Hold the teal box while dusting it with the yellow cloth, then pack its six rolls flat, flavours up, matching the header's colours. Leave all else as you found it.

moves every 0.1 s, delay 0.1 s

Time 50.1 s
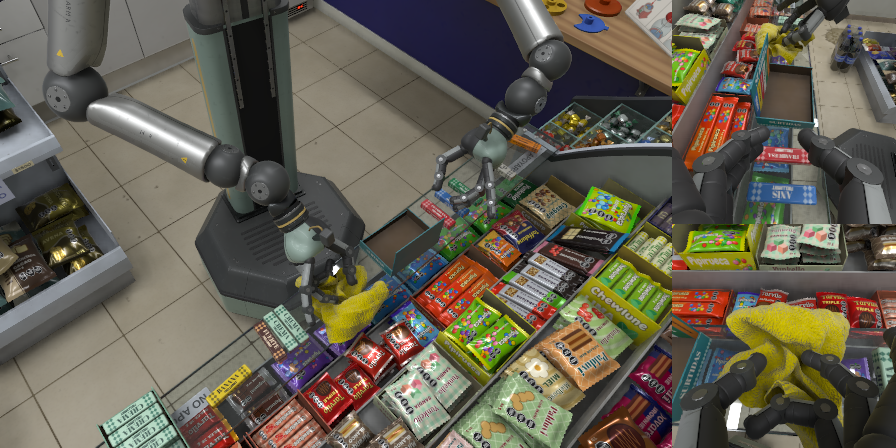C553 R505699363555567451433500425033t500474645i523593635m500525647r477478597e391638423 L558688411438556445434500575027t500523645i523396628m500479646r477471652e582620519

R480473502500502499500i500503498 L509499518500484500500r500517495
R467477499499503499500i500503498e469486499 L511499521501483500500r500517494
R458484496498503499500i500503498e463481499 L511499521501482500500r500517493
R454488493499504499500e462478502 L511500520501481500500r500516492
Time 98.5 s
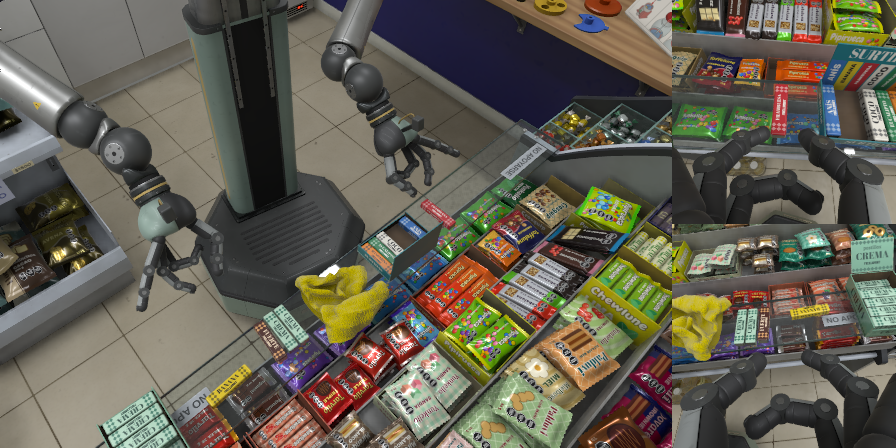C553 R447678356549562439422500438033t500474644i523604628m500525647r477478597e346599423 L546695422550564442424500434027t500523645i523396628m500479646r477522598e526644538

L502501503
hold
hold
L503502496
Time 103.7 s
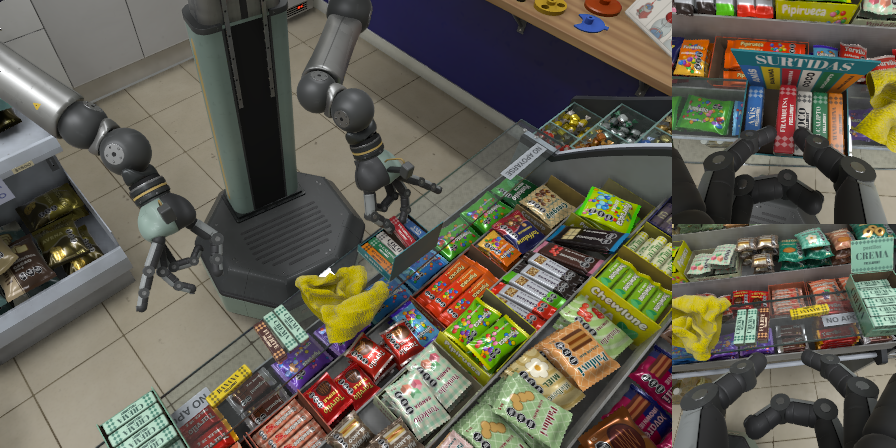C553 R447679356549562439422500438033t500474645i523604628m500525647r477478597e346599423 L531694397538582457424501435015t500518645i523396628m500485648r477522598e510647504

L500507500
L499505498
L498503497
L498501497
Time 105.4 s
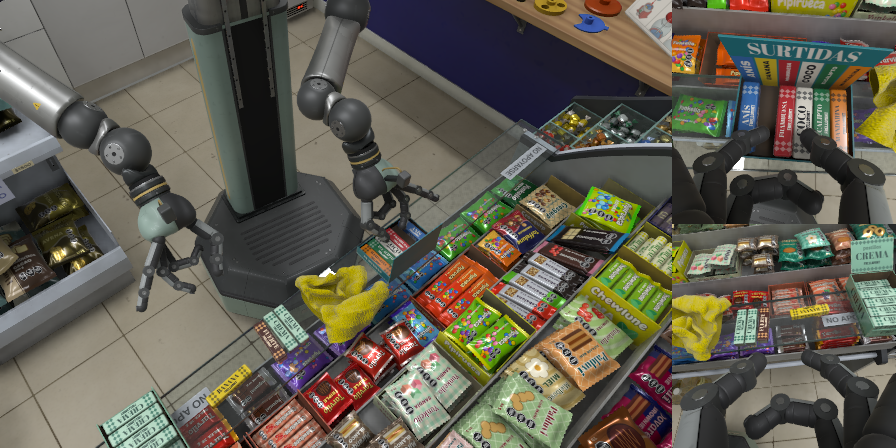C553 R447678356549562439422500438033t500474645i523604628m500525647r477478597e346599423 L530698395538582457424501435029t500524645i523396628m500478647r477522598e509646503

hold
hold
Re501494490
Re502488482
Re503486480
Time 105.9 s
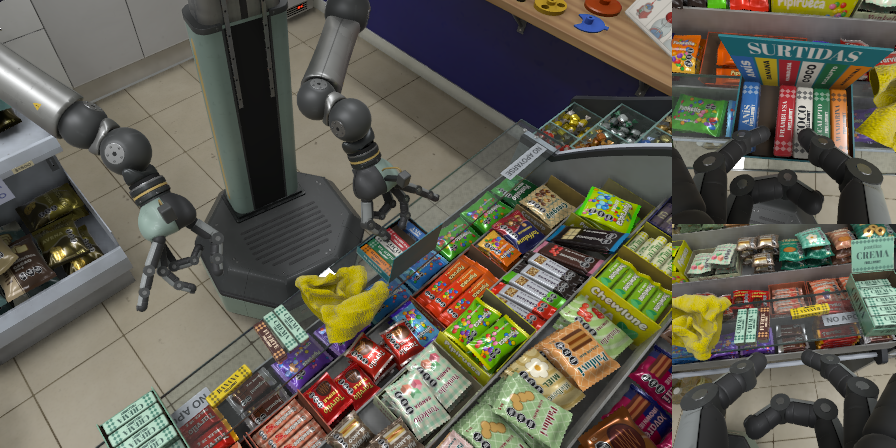C553 R447678356549562439422500438033t500474645i523604628m500525647r477478597e346598422 L530698395538582457424501435027t500523645i523396628m500479647r477522598e509647503

Re503487481
Re503489483
Re503489485
R499499501e504491487
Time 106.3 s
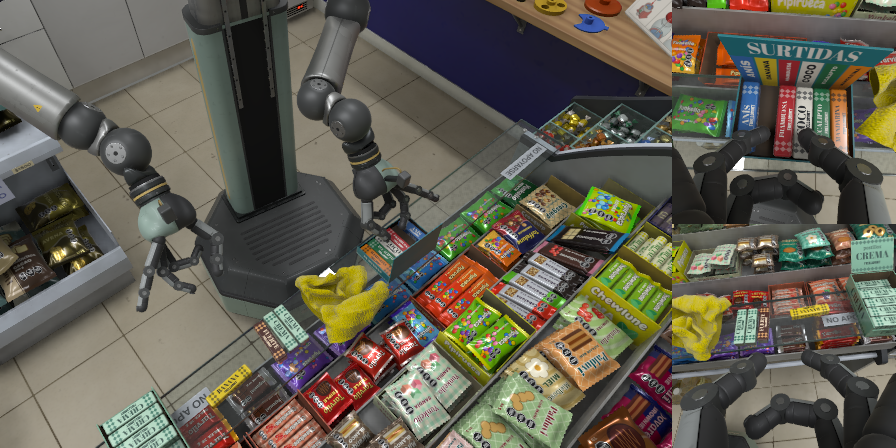C553 R447678356549562439422500438033t500474644i523604628m500525647r477478597e347593414 L530698395538582457424501435027t500523645i523396628m500479647r477522598e509647503

Re504492488
Re504493489
Re504493489
Re504493490
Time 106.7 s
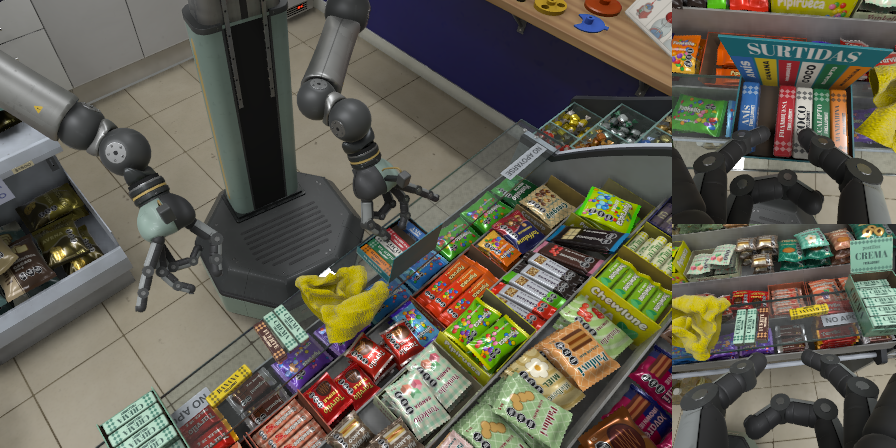C553 R447679356549562439422500438033t500474645i523604628m500525647r477478597e349589409 L530698395538582457424501435027t500523645i523396628m500479647r477522598e509646503

Re504494491
R500499501e503494492
Re503494492
R501499500500502500500 L500494502
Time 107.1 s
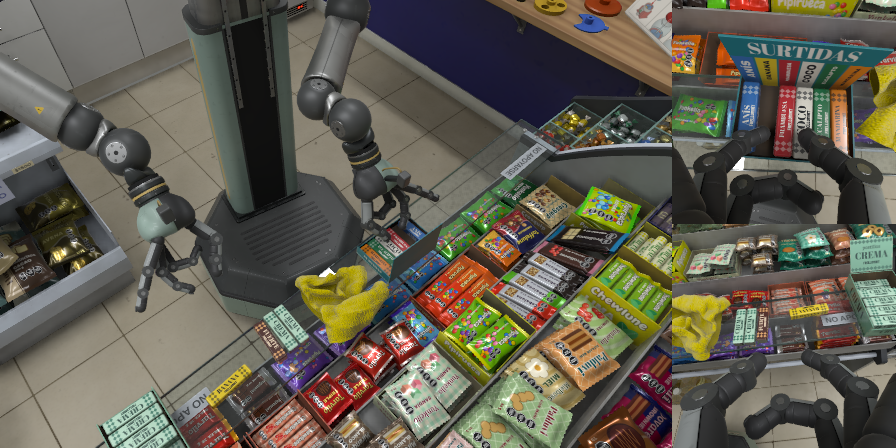C553 R447679356549562439422500438033t500474644i523604628m500525647r477478597e350587405 L530698395538582457424501435027t500523645i523396628m500479647r477522598e509646503

R503500499500505500500 L501487504e505501499
R505502498500510500500 L507482509499501499500
R507503496500514500500 L516481516498503499500
R508503495500516501500 L527484523497504498500
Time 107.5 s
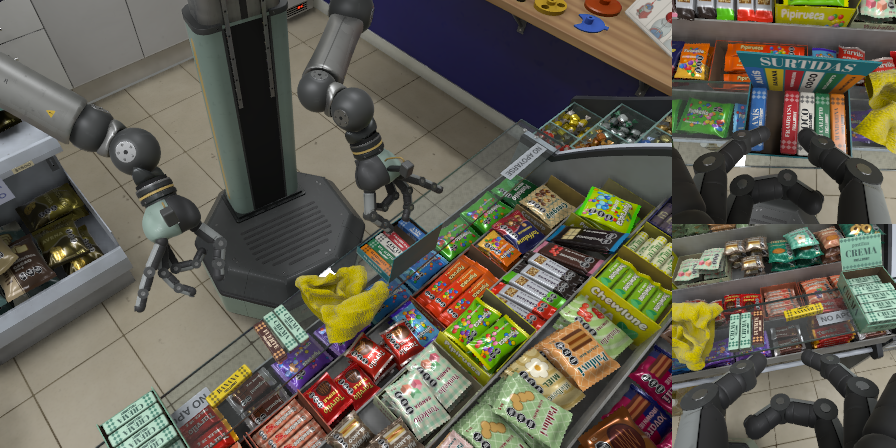C553 R448679354543562434416501446033t500474644i523604628m500525647r477478597e352590403 L532692397538581455423501437027t500523645i523396628m500479647r477522598e511647504

R509503495500517501500 L535488528495505497500
R509503494500518500500e522531499 L538491530494506498500
R509504494500518500500e526533499 L539491531494506498500
R508504493500518501500e528533500 L538491530494506497500
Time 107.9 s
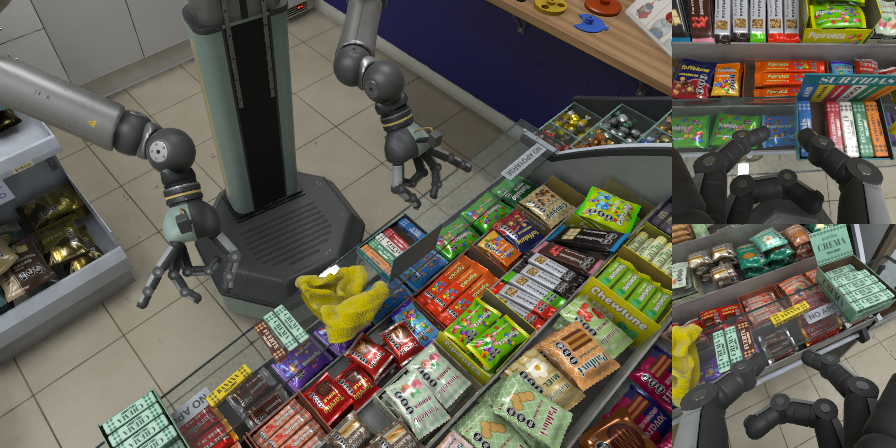C553 R451681351524563426405501470033t500474644i523604628m500525647r477478597e360602403 L548687409537577447418500442027t500523645i523396628m500479647r477522598e520647523

R508505493500518500500e533534499 L539491530494507497500
R508504493500518500500 L538490529494507497500
R508504493500518501500 L537491529495507497500
R508504493500517501500 L535492527495506498500
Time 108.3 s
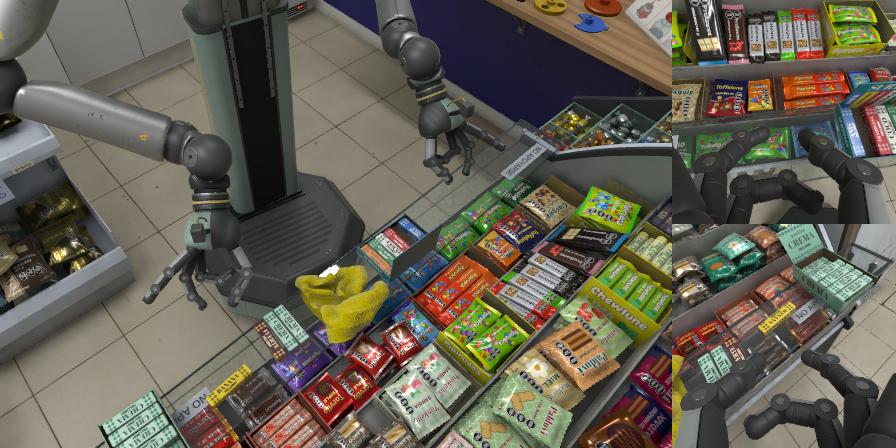C553 R454684348503563423400501497033t500474644i523604628m500525647r477478597e373616403 L565684422535570438413500450027t500523645i523396628m500479647r477522598e530640546

R509505496500514500500e546509482 L531493524495506499500
R508505495500514500500e548490465 L529493524496506498500
R506503491500516501500e548477458 L530493525496505498500
R505502489500518501500e542481470 L529494523496505498500
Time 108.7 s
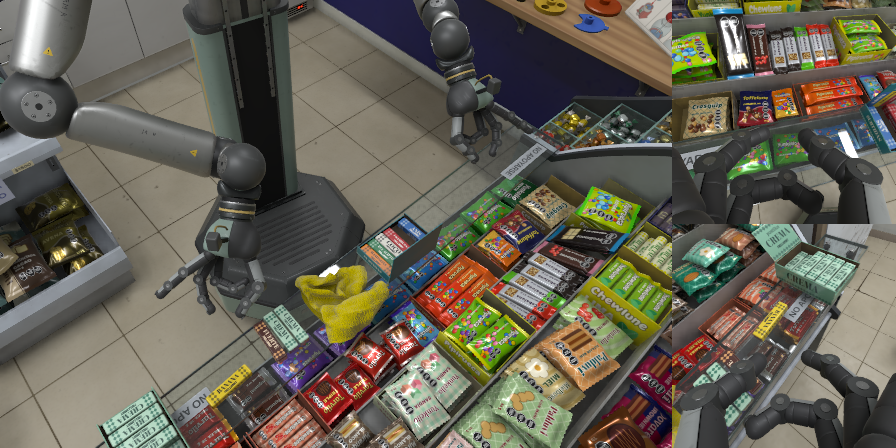C553 R457686346486564424402501519033t500474644i523604628m500525647r477478597e393620394 L579681433532565431410500457027t500523645i523396628m500479647r477522598e541630560

R506502490500519500500e534493486 L523495519497504498500
R507503493501518500500e527504498 L515496513498502499500
R507504493501517500500e525509505 L506497506
R507504492500518500500
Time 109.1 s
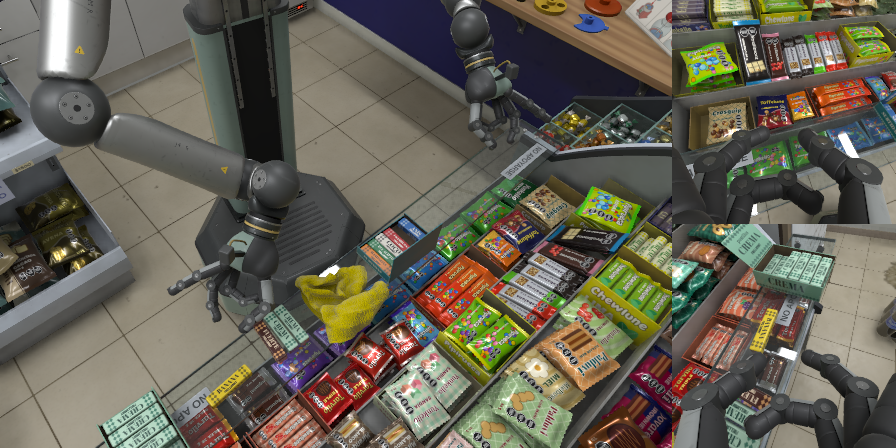C553 R460688341466564431411501545033t500474645i523604628m500525647r477478597e409616386 L589679440530562427408499461027t500523645i523396628m500479647r477522598e548622567

R507504492500518500500
R509504490501516500500 L500500500
R512506487501513500500
R514507485500509500500
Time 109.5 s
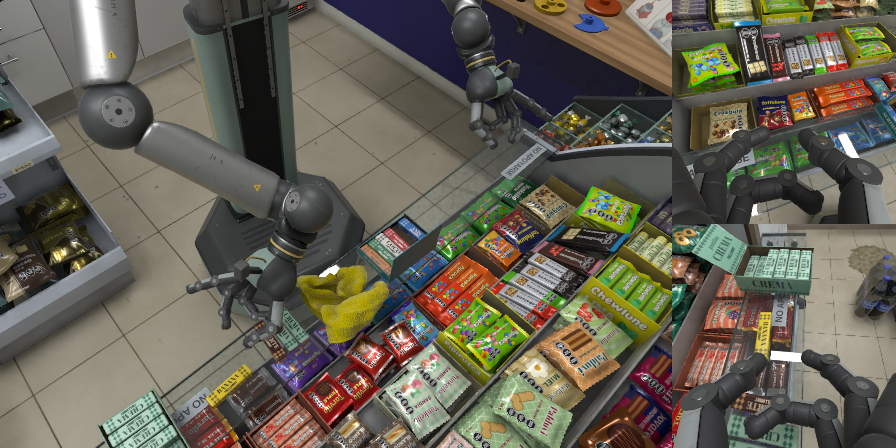C553 R464690337449565443425500566033t500474645i523604628m500525647r477478597e422621390 L589679440530562427408499461027t500523645i523396628m500479647r477522598e548622567

R513506486499505500500
R509505489
R504502494
R500500498500499499500
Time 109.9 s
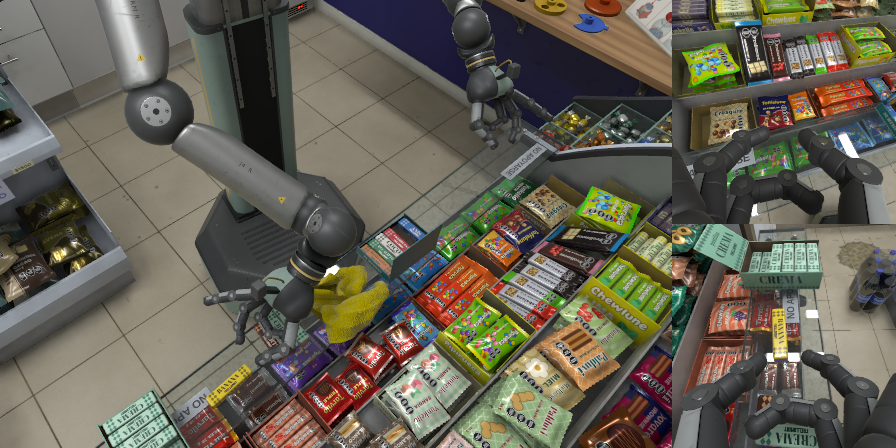C553 R468693332445564446430500571033t500474644i523604628m500525647r477478597e434626398 L589679440530562427408499461027t500523645i523396628m500479647r477522598e548622567

hold
hold
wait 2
R499499501 L498499500
hold
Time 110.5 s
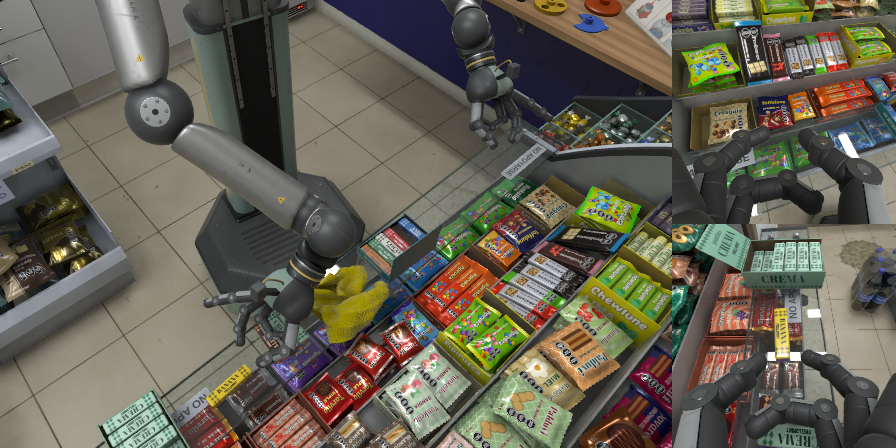C553 R469693331446565446429500571033t500474645i523604628m500525647r477478597e434627398 L589679440530562427408499461027t500523645i523396628m500479647r477522598e548622567

hold
Rm500498500
Rt500503500m500497500
Rm500497500
hold
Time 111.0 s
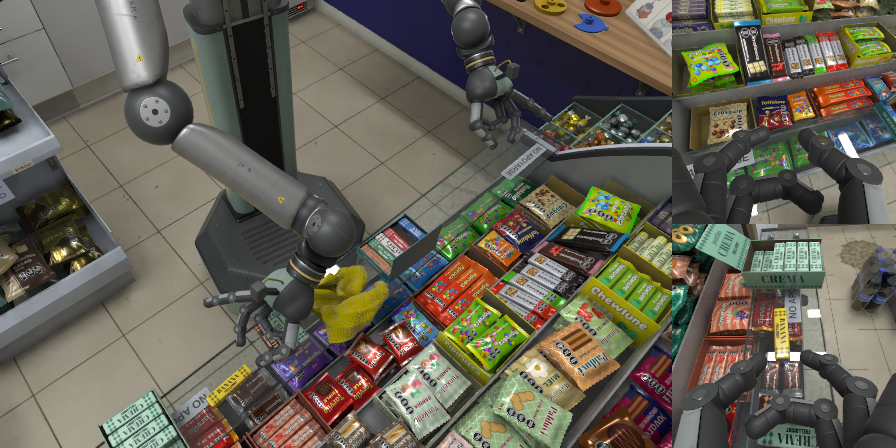C553 R469693331446565446429500571030t500475644i523604628m500523647r477478597e434627398 L589679440530562427408499461027t500523645i523396628m500479647r477522598e548622567

hold
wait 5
R496503497
R492508492
R489512489
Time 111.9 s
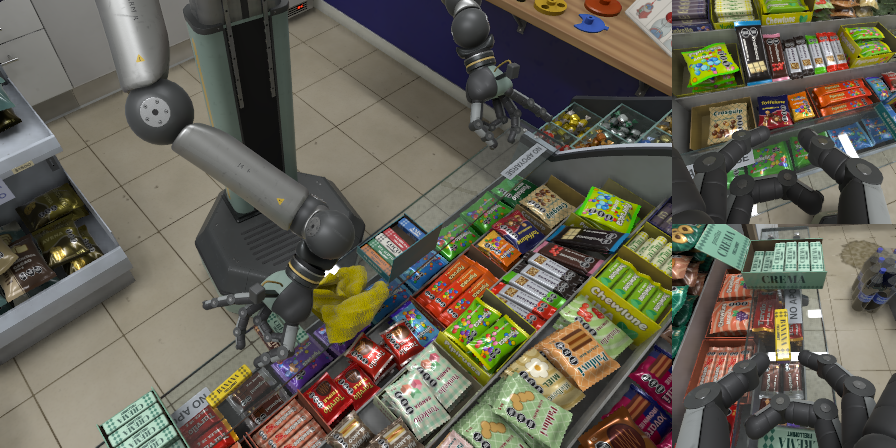C553 R468694331446565446429500571027t500477644i523604628m500522647r477478597e434627399 L589679440530562427408499461027t500523645i523396628m500479647r477522598e548622567

R488513488
R491513492499500500500
R495512495
R497511498e510503509
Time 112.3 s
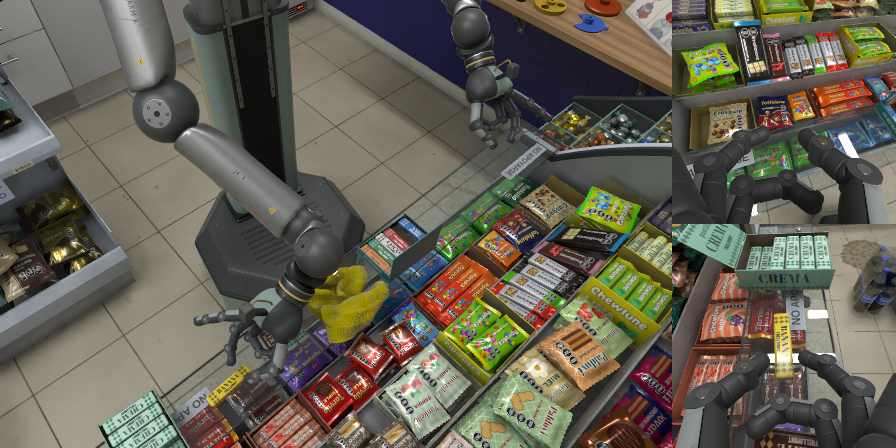C553 R464700326446564446430500571027t500477644i523604628m500522647r477478597e435630403 L589679440530562427408499461027t500523645i523396628m500479647r477522598e548622567

R498509500e511503508
R499505501
R499501501500500500500
hold
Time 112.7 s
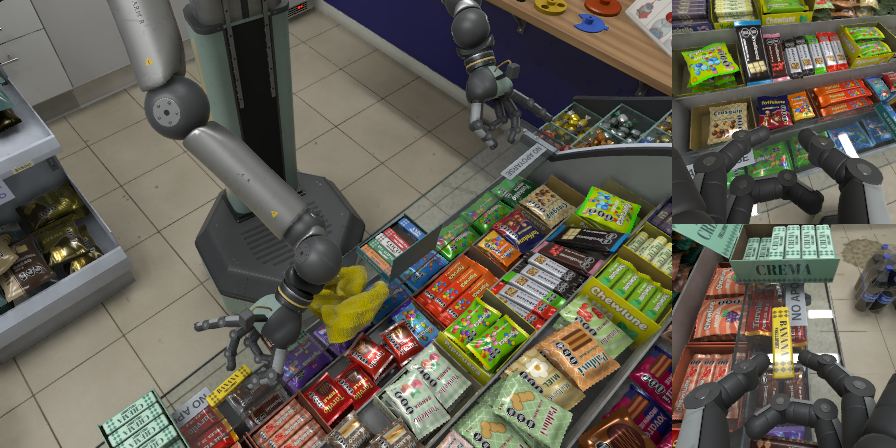C553 R463704325446564446430500571027t500477644i523604628m500522647r477478597e438631406 L589679440530562427408499461027t500523645i523396628m500479647r477522598e548622567

L498499500
R499499500
R499501500
R499502500
R499503501e508500505
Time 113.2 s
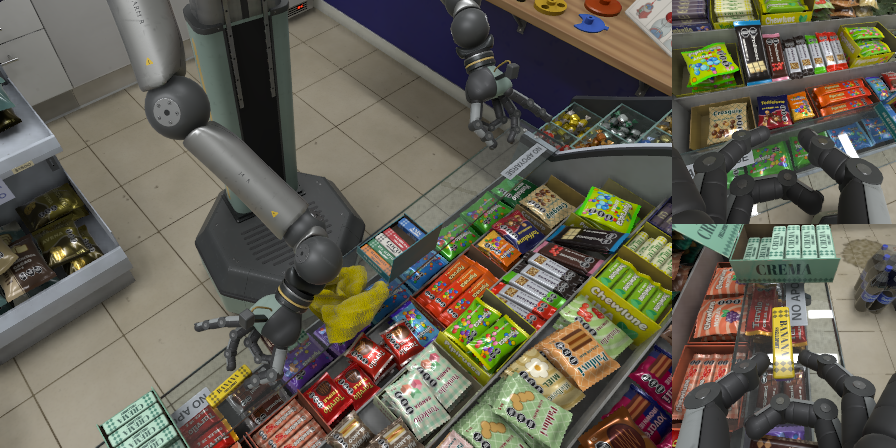C553 R463704325446564446430500571027t500477644i523604628m500522647r477478597e438631406 L589679440530562427408499461027t500523645i523396628m500479647r477522598e548622567

R499504501e509500506
R499499501t500500501e497500498
Rt500500502
hold
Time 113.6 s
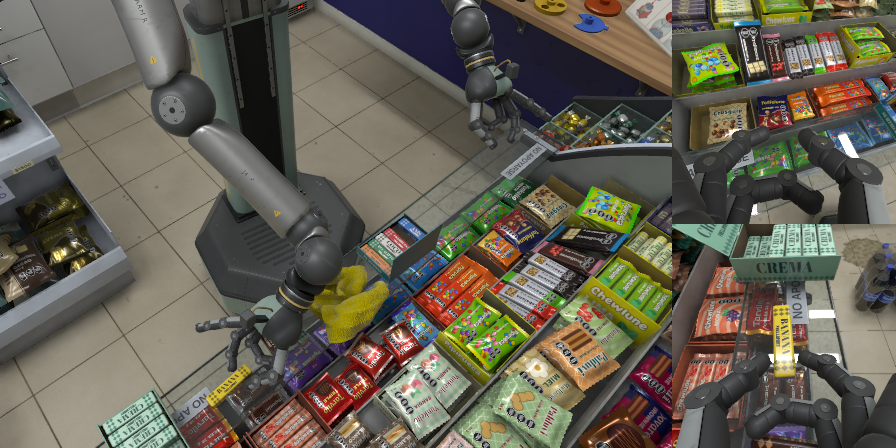C553 R464704326446564446430500571027t500477644i523604628m500522647r477478597e440631407 L589679440530562427408499461027t500523645i523396628m500479647r477522598e548622567

Rt500500501
Rt500499500
Rt500498499
Rt500498499
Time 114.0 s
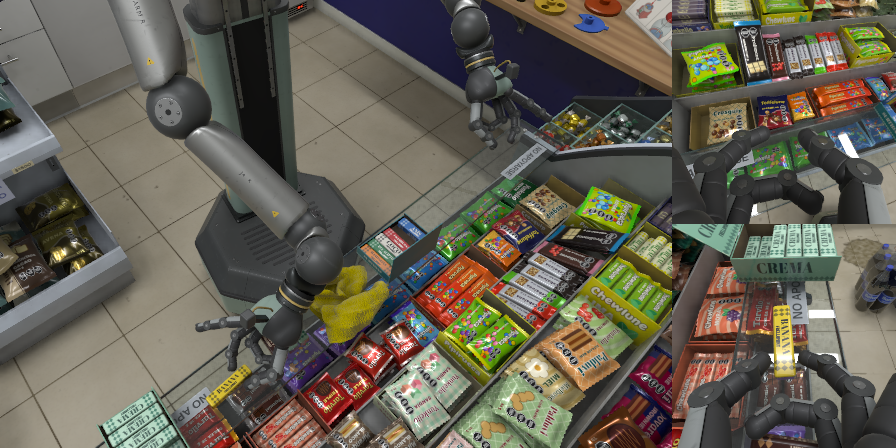C553 R464704325446564446429500571026t500478646i523604628m500522647r477478597e439631406 L589679440530562427408499461027t500523645i523396628m500479647r477522598e548622567

R498499500t500498498
R498498501t500498499e503500502
Rt500499500
Rt500501501
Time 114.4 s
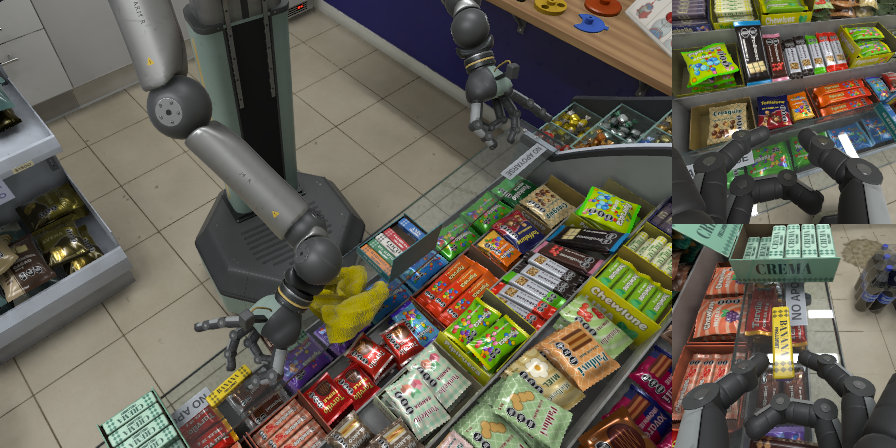C553 R463704326446564446430500571028t500476644i523604628m500522647r477478597e439631406 L589679440530562427408499461027t500523645i523396628m500479647r477522598e548622567

hold
hold
Rt500506500m500491500
hold
hold
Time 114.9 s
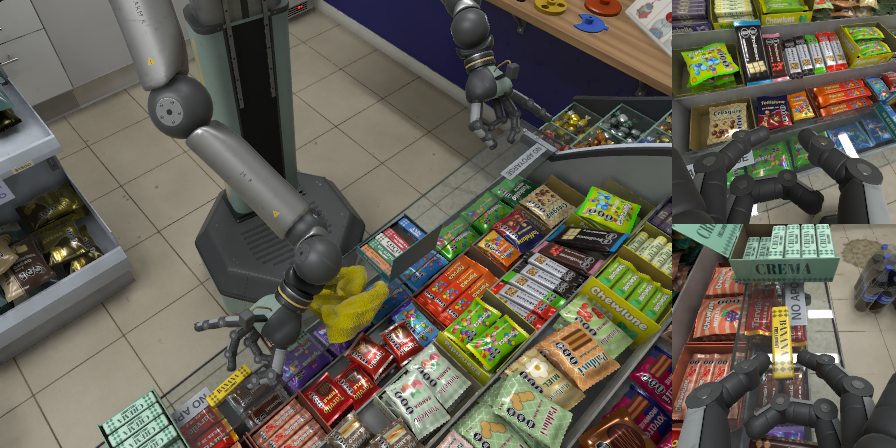C553 R463704326446564446430500571022t500479645i523604628m500518647r477478597e439631407 L589679440530562427408499461027t500523645i523396628m500479647r477522598e548622567

Rt500503500
Rt500504500m500494499
Rt500506500m500492498
Rt500507499m500490497
Rt500508498m500488496
Rt500509497m500486495
Rt500509496m500485494
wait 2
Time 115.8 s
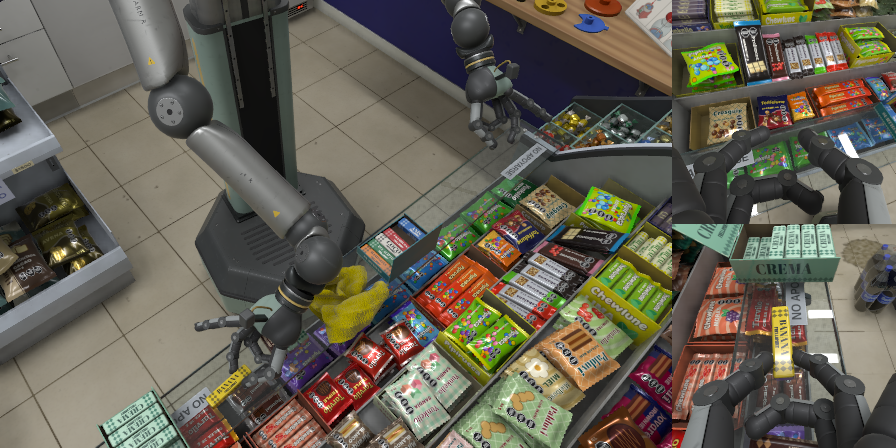C553 R464704326446564446430500571015t500482646i523604628m500515647r477478597e439631407 L589679440530562427408499461027t500523645i523396628m500479647r477522598e548622567

hold
R499491500
R499480500
R500468501
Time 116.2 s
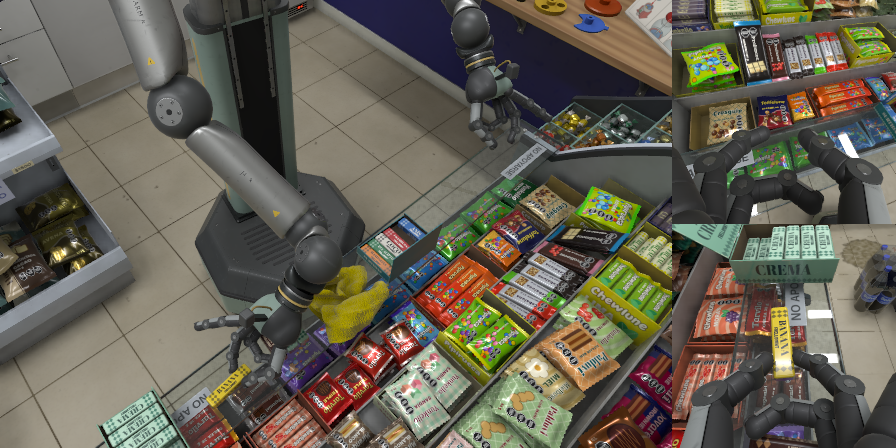C553 R464703326446564446429500571015t500482645i523604628m500515647r477478597e439631406 L589679440530562427408499461027t500523645i523396628m500479647r477522598e548622567

R502460505500498500500e478483470
R507465516501493500500e466475461
R509475529503489500500e464472463
R512486539504486500500e470479476
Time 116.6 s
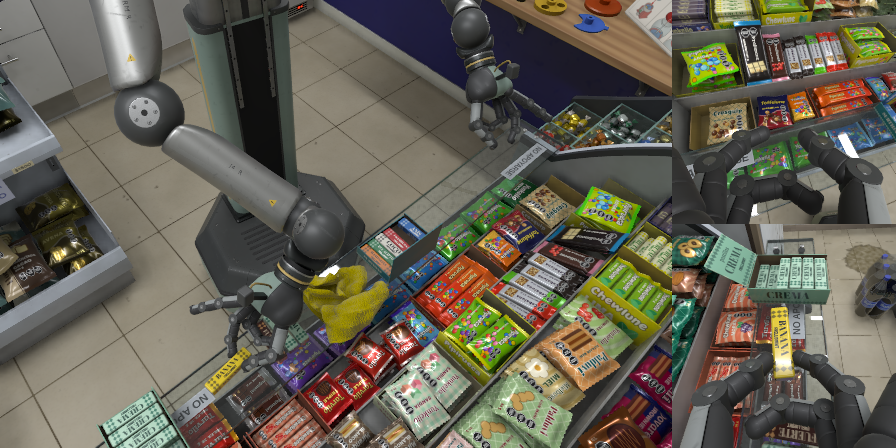C553 R466688328449564443426500567015t500482645i523604628m500515647r477478597e429624394 L589679440530562427408499461027t500523645i523396628m500479647r477522598e548622567

R514495543504484501500e480487487
R517498545504483501500e490491491
R517499544505483500500e496492493
R518499543505483499500
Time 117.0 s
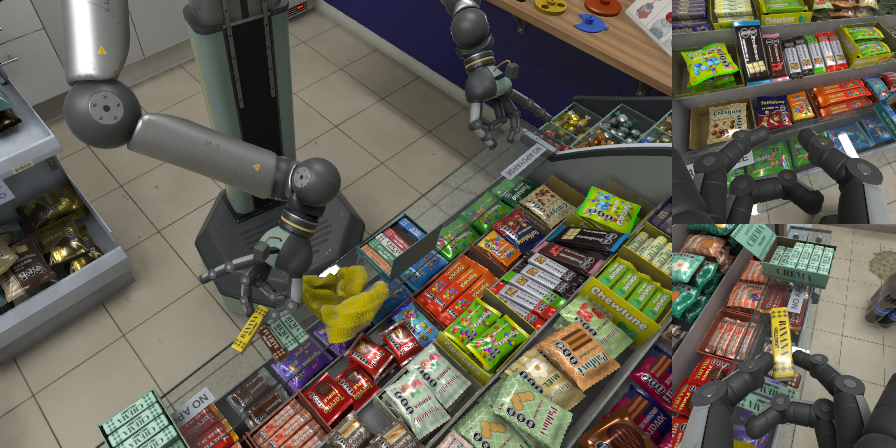C553 R473685346463567436412497547015t500482645i523604628m500515647r477478597e419616386 L588679440530562427408499461027t500523645i523396628m500479647r477522598e548622567

R518499541504483500500
R518499539504483500500
R520499536504483499500
R522500534504482500500e509501501
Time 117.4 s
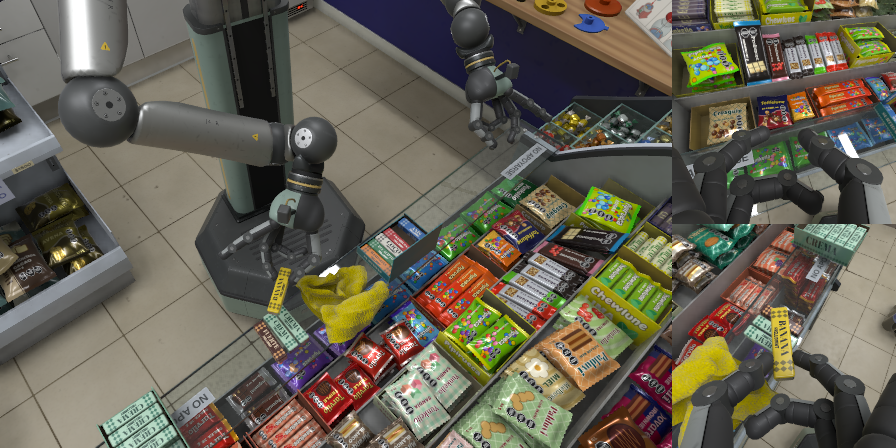C553 R482685364481572433403495522015t500482645i523604628m500515647r477478597e420614384 L589679440530562427408499461027t500523645i523396628m500479647r477522598e548622567

R524499531504482500500
R526499527504483499500
R527499525504483499500
R528500522504482500500
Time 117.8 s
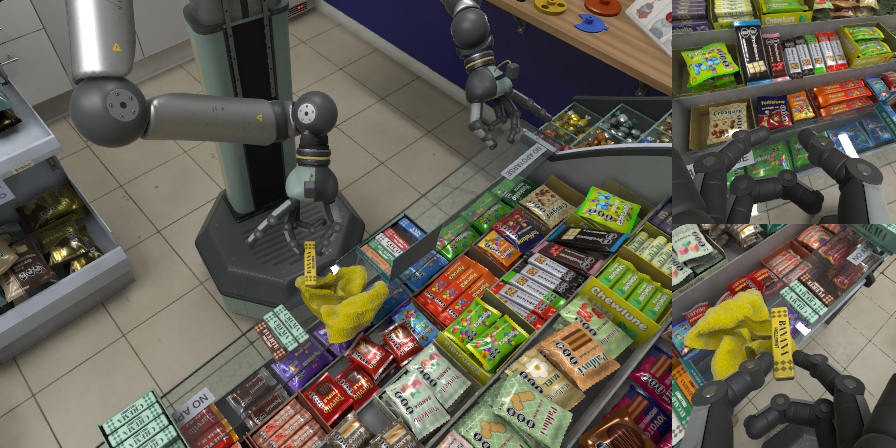C553 R493685377499576434400495496015t500482645i523604628m500515647r477478597e423615385 L589679440530562427408499461027t500523645i523396628m500479647r477522598e548622567

R530499519504482500500
R531499517504483499500
R532499517503483499500
R532499516503482499500
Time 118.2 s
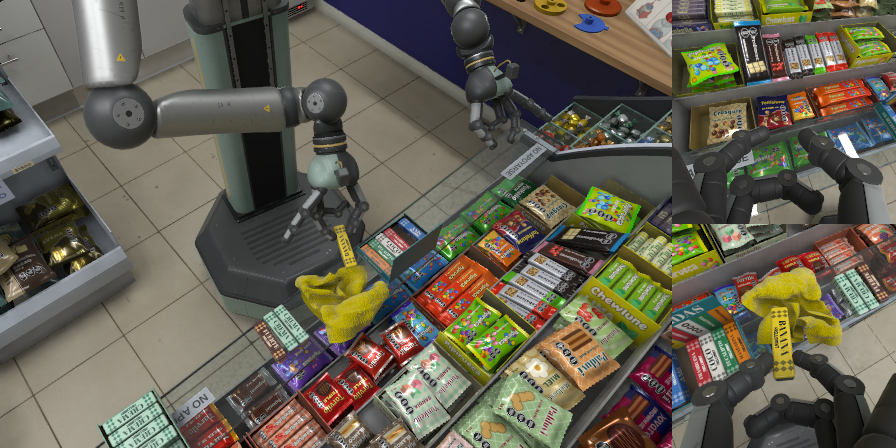C553 R507685386515579441405496469015t500482645i523604628m500515647r477478597e421625394 L589679440530562427408499461027t500523645i523396628m500479647r477522598e548622567

R532499515503482499500
R531500516503483499500
R530502517503485499500
R526506517502489499500
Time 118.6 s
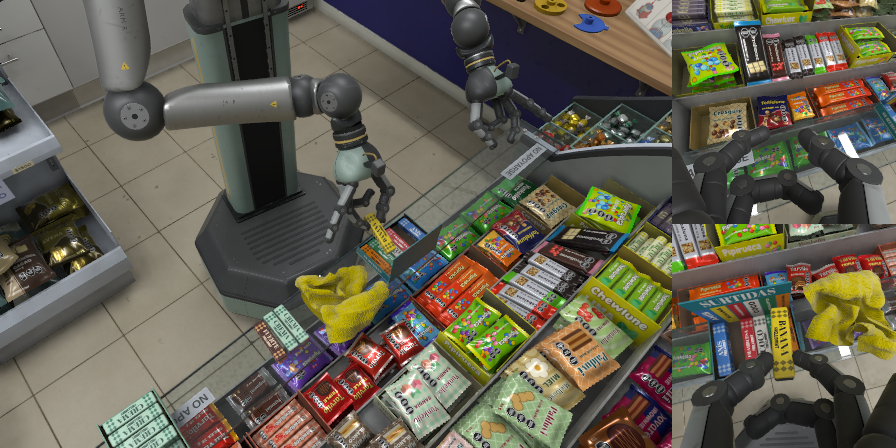C553 R522685393530582451416498445015t500482645i523604628m500515647r477478597e419638413 L589679440530562427408499461027t500523645i523396628m500479647r477522598e548622567

R523510517501494499500
R517511515
R511509511500499499500
R505504506e505500502
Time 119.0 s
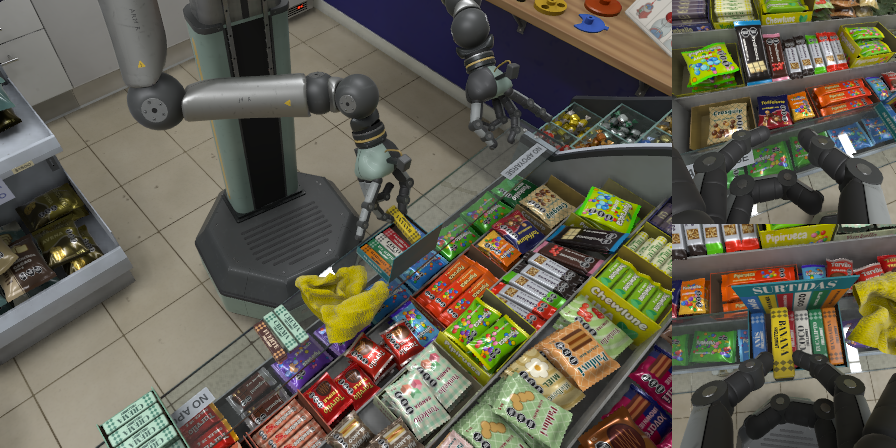C553 R532689399535583456422499437015t500482645i523604628m500515647r477478597e425642423 L589679440530562427408499461027t500523645i523396628m500479647r477522598e548622567

R501501503e501499499
hold
R498499500
R499499500
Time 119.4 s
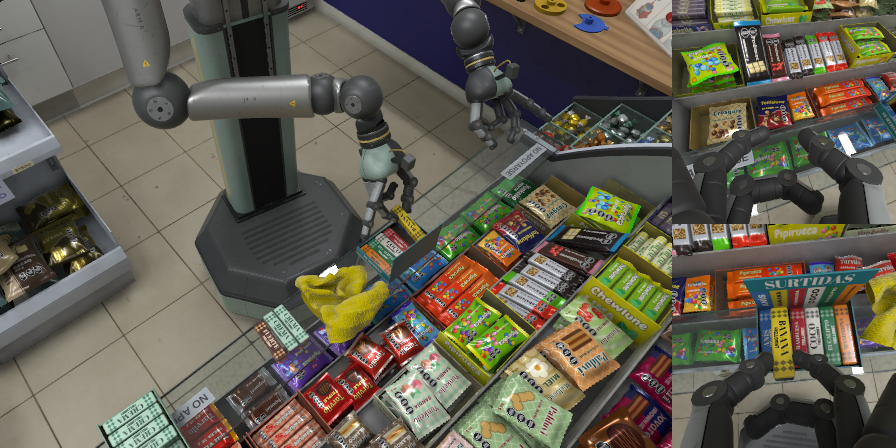C553 R534690401535583456423500436015t500482645i523604628m500515647r477478597e426642424 L589679440530562427408499461027t500523645i523396628m500479647r477522598e548622567

R501503498499501500500
R502506496498501501500
R502508495
R502509497499500500500
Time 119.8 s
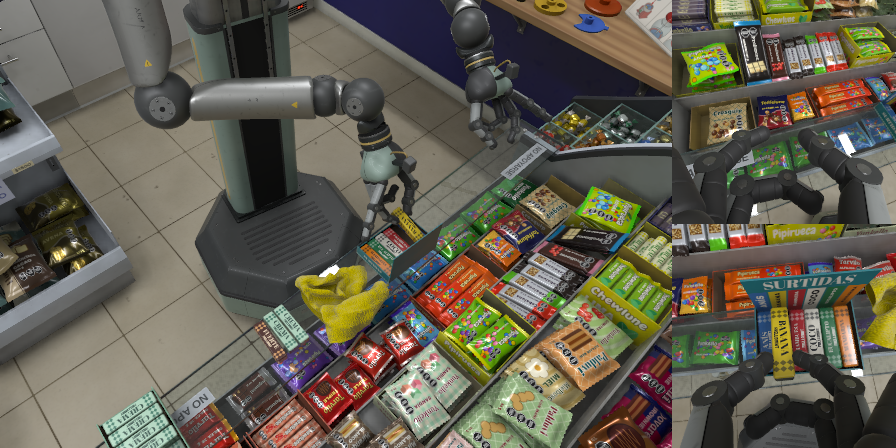C553 R535692400534582455422498437015t500482645i523604628m500515647r477478597e427642423 L589679440530562427408499461027t500523645i523396628m500479647r477522598e548622567

R500510500
R499509501
R500508499
R501505498
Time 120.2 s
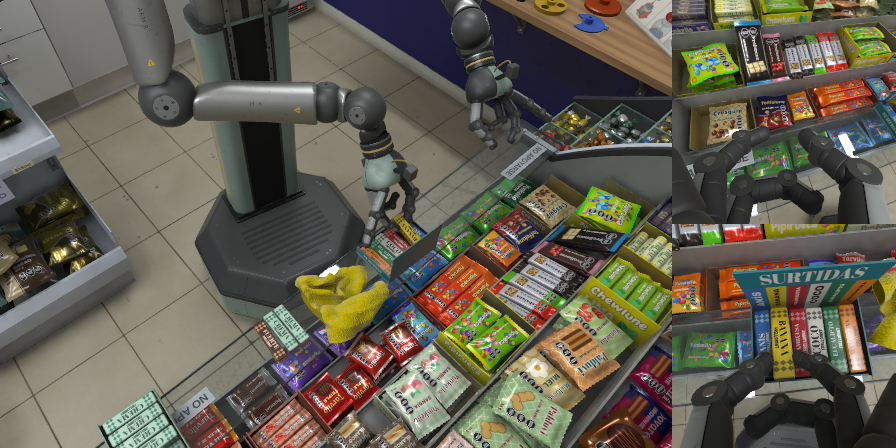C553 R535696399534582454422497437015t500482645i523604628m500515647r477478597e428643425 L589679440530562427408499461027t500523645i523396628m500479647r477522598e548622567

R500503499
R499500500
hold
hold
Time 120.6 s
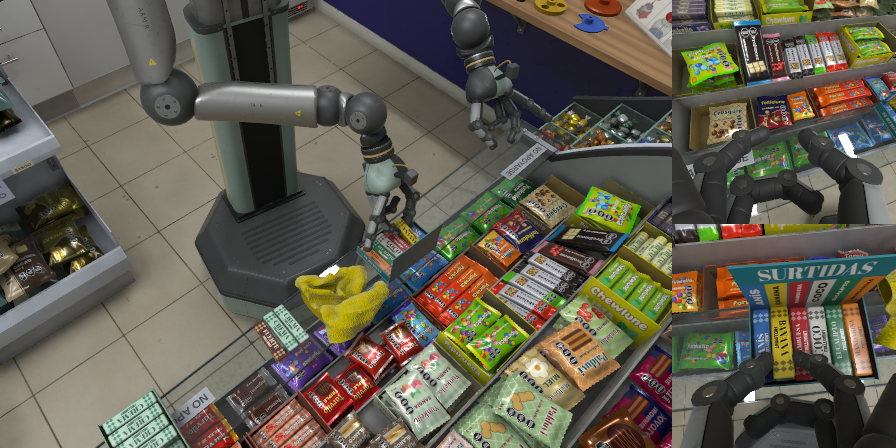C553 R536698399534582454422497437015t500482645i523604628m500515647r477478597e428643427 L589679440530562427408499461027t500523645i523396628m500479647r477522598e548622567

Rt500494500m500506500
Rt500489500m500510500
Rt500486499
Rt500492500m500507500
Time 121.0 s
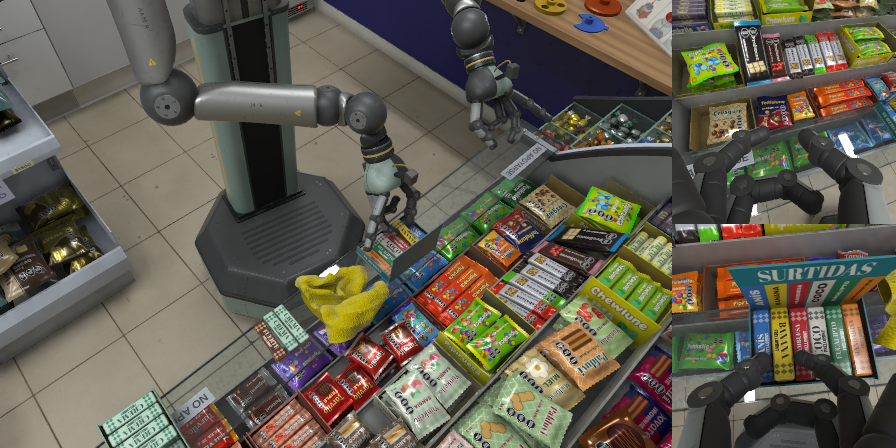C553 R536698399534582454422497437026t500476645i523604628m500520647r477478597e428643427 L589679440530562427408499461027t500523645i523396628m500479647r477522598e548622567

Rt500501500m500501500
Rt500506500m500498499
Rt500508500
Rt500505500
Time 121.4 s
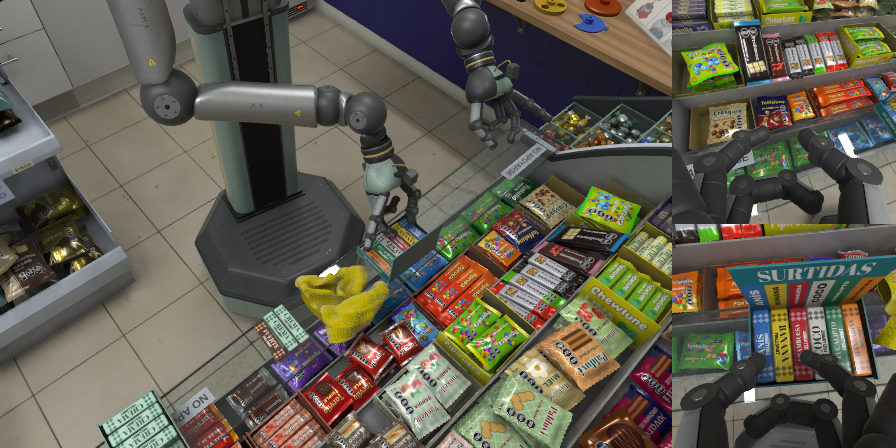C553 R536698399534582454422497437031t500474645i523604628m500523647r477478597e428643427 L589679440530562427408499461027t500523645i523396628m500479647r477522598e548622567

Rt500502500m500499500
Rm500499500
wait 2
R497490503
R493481505499500499500
R482477508497497496500e481494478
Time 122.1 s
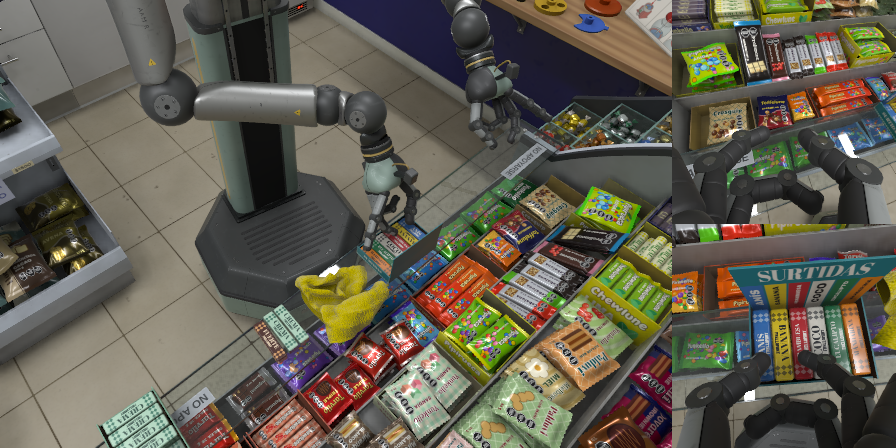C553 R536697399534582454422498437026t500478645i523604628m500521647r477478597e428643426 L589679440530562427408499461027t500523645i523396628m500479647r477522598e548622567

R471477511495494494500
R463481512493491491500
R462485511492491490500
R470490509493493492500
